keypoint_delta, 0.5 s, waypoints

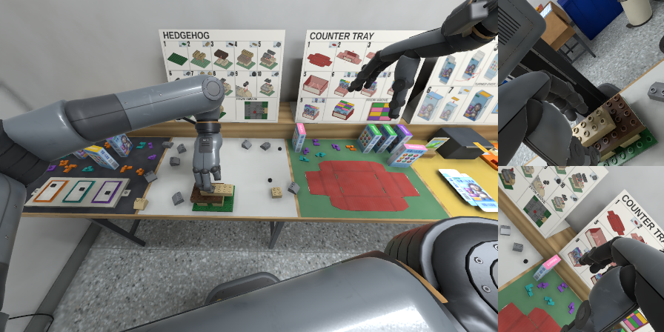R 280 191 355, 0 100 0, -25 0 97, 96, tips 17 -13 122, 29 106 123, 6 107 125, -18 107 121. L -115 402 284, 5 100 -1, 2 1 100, 48, tips 16 -14 123, 26 -79 125, 6 -79 125, -13 -42 61. Head -14 51. Camera 497, 0 77 63, 100 0 0

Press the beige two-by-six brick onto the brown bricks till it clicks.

R500501501t500500500 L506511516489500508489501499t500501500i500499500m500499500r500501505
